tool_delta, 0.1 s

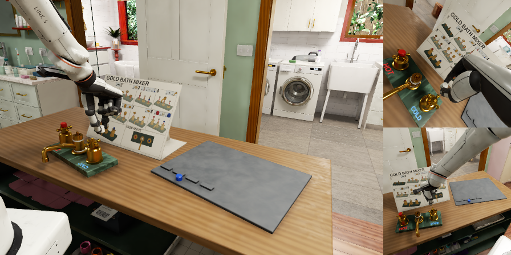R -314 325 834, 1 100 1, 25 -1 97, 6, tips 21 48 177, 22 85 178, 10 64 89, -14 61 80, -31 60 73. Base. Camera 464, 1 36 93, 100 -2 0

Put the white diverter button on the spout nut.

R550495497500501500494t501510497i501491497m500500500r499500500l501499500 B500500500
